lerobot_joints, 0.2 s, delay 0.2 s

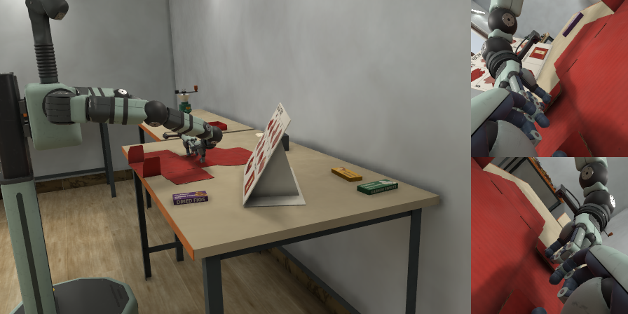R joints 85 16 57 44 -1 -57 -102, 598 -31 17, 0 36 -93, -1 93 36, 18, tips 13 18 89, 14 61 91, 5 37 63, -9 34 56. L joints 86 20 56 51 -4 -53 -101, 593 47 16, 2 -37 -93, -2 93 -37, 18, tips 13 -18 90, 14 -61 91, 5 -36 63, -8 -34 56. Torso joints 658. Base. Camera -33 -1718 470, 42 87 -25, 90 -44 -5
{"right_j1.pos": 84.7, "right_j2.pos": 16.0, "right_j3.pos": 57.0, "right_j4.pos": 44.3, "right_j5.pos": -1.3, "right_j6.pos": -56.9, "right_j7.pos": -102.2, "right_grip.pos": 22, "right_thumb_x.pos": 13.4, "right_thumb_y.pos": 18.3, "right_thumb_z.pos": 89.3, "right_index_x.pos": 13.9, "right_index_y.pos": 61.4, "right_index_z.pos": 91.3, "right_middle_x.pos": 5.0, "right_middle_y.pos": 36.5, "right_middle_z.pos": 62.6, "right_ring_x.pos": -8.5, "right_ring_y.pos": 33.6, "right_ring_z.pos": 55.8, "left_j1.pos": 86.2, "left_j2.pos": 20.5, "left_j3.pos": 55.5, "left_j4.pos": 50.9, "left_j5.pos": -3.6, "left_j6.pos": -53.1, "left_j7.pos": -101.5, "left_grip.pos": 22, "left_thumb_x.pos": 12.9, "left_thumb_y.pos": -18.2, "left_thumb_z.pos": 89.5, "left_index_x.pos": 13.8, "left_index_y.pos": -61.3, "left_index_z.pos": 91.2, "left_middle_x.pos": 5.2, "left_middle_y.pos": -36.4, "left_middle_z.pos": 62.5, "left_ring_x.pos": -8.5, "left_ring_y.pos": -33.8, "left_ring_z.pos": 55.6, "t1.pos": 658.3, "forward.pos": 0.0, "left.pos": 0.0, "turn_left.pos": 0.0}

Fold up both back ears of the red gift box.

{"right_j1.pos": 95.8, "right_j2.pos": 28.0, "right_j3.pos": 60.5, "right_j4.pos": 68.1, "right_j5.pos": 10.1, "right_j6.pos": -44.2, "right_j7.pos": -102.5, "right_grip.pos": 23, "right_thumb_x.pos": 13.4, "right_thumb_y.pos": 17.3, "right_thumb_z.pos": 91.3, "right_index_x.pos": 13.7, "right_index_y.pos": 62.2, "right_index_z.pos": 91.4, "right_middle_x.pos": 4.5, "right_middle_y.pos": 36.6, "right_middle_z.pos": 62.3, "right_ring_x.pos": -9.0, "right_ring_y.pos": 33.6, "right_ring_z.pos": 55.4, "left_j1.pos": 94.3, "left_j2.pos": 23.7, "left_j3.pos": 55.2, "left_j4.pos": 61.7, "left_j5.pos": 2.1, "left_j6.pos": -49.4, "left_j7.pos": -100.9, "left_grip.pos": 24, "left_thumb_x.pos": 13.6, "left_thumb_y.pos": -17.2, "left_thumb_z.pos": 90.7, "left_index_x.pos": 13.8, "left_index_y.pos": -61.5, "left_index_z.pos": 91.3, "left_middle_x.pos": 5.2, "left_middle_y.pos": -36.4, "left_middle_z.pos": 62.6, "left_ring_x.pos": -8.5, "left_ring_y.pos": -33.7, "left_ring_z.pos": 55.6, "t1.pos": 657.1, "forward.pos": 0.3, "left.pos": 0.0, "turn_left.pos": 0.0}
